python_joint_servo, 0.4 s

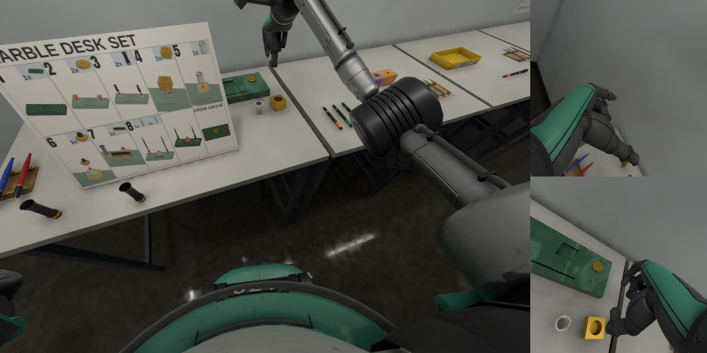R joints 80 6 -37 51 28 -78 19, 728 -93 136, 0 0 -100, 100 9 -1, 26, tips 16 19 107, 16 76 108, 6 43 75, -10 40 66, -22 39 60. L joints 33 37 67 118 39 -93 65, 356 636 371, 97 -16 -20, -16 -99 5, 72, tips 15 12 123, 16 -105 124, 6 -43 75, -10 -40 66, -21 -39 59. Torso joints 231. Base. Head -6 50. Camera 136 -9 417, 52 -7 -85, -11 -99 1
right.servo_j([1.395, 0.100, -0.643, 0.885, 0.480, -1.353, 0.335])
right.gripper.move(0.026)
right.move_thumb(0.016, 0.019, 0.107)
right.move_index(0.016, 0.076, 0.108)
right.move_middle(0.006, 0.043, 0.075)
right.move_ring(-0.010, 0.040, 0.066)
right.move_little(-0.022, 0.039, 0.060)
left.servo_j([0.576, 0.644, 1.166, 2.057, 0.682, -1.616, 1.135])
left.gripper.move(0.072)
left.move_thumb(0.015, 0.012, 0.123)
left.move_index(0.016, -0.105, 0.124)
left.move_middle(0.006, -0.043, 0.075)
left.move_ring(-0.010, -0.040, 0.066)
left.move_little(-0.021, -0.039, 0.059)
torso.move(0.231)
base.move(0.000, 0.000, 0.000)
head.move(-0.110, 0.872)

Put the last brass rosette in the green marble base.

right.gripper.move(0.027)
right.move_thumb(0.016, 0.018, 0.107)
right.move_middle(0.006, 0.043, 0.074)
right.move_little(-0.021, 0.039, 0.060)
left.gripper.move(0.071)
left.move_index(0.015, -0.106, 0.124)
base.move(-0.068, 0.057, -0.121)
